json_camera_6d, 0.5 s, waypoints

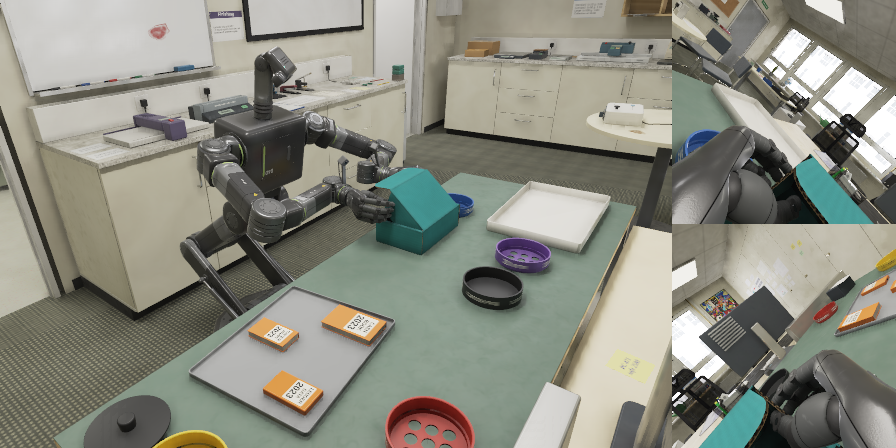R 156 -55 1317, 97 18 -18, -23 33 -91, 1, tips 15 39 123, 21 56 126, 4 54 125, -13 56 121, -28 56 109. L 285 -130 1465, 44 49 -75, -89 32 -32, 23, tips 15 -29 124, 20 -68 125, 4 -68 125, -13 -65 122, -27 -68 109. Base. Camera 654, -3 -90 -43
{"right": {"position": [0.156, -0.055, 1.317], "rotation": [0.104, -0.926, -0.364, -0.235, 0.332, -0.913], "gripper": 0.001, "thumb": [0.015, 0.039, 0.123], "index": [0.021, 0.056, 0.126], "middle": [0.004, 0.054, 0.125], "ring": [-0.013, 0.056, 0.121], "little": [-0.028, 0.056, 0.109]}, "left": {"position": [0.285, -0.130, 1.465], "rotation": [-0.081, -0.813, -0.576, -0.892, 0.317, -0.322], "gripper": 0.023, "thumb": [0.015, -0.029, 0.124], "index": [0.020, -0.068, 0.125], "middle": [0.004, -0.068, 0.125], "ring": [-0.013, -0.065, 0.122], "little": [-0.027, -0.068, 0.109]}, "base": [0.000, 0.000, 0.000]}

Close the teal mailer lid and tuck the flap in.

{"right": {"position": [0.158, -0.054, 1.320], "rotation": [0.116, -0.925, -0.363, -0.227, 0.331, -0.916], "gripper": 0.000, "thumb": [0.015, 0.047, 0.120], "index": [0.020, 0.047, 0.122], "middle": [0.004, 0.052, 0.124], "ring": [-0.013, 0.056, 0.121], "little": [-0.027, 0.056, 0.109]}, "left": {"position": [0.287, -0.168, 1.518], "rotation": [-0.028, -0.738, -0.674, -0.981, 0.148, -0.122], "gripper": 0.029, "thumb": [0.015, -0.025, 0.124], "index": [0.021, -0.069, 0.126], "middle": [0.004, -0.069, 0.125], "ring": [-0.013, -0.069, 0.122], "little": [-0.027, -0.071, 0.109]}, "base": [0.000, 0.000, 0.000]}
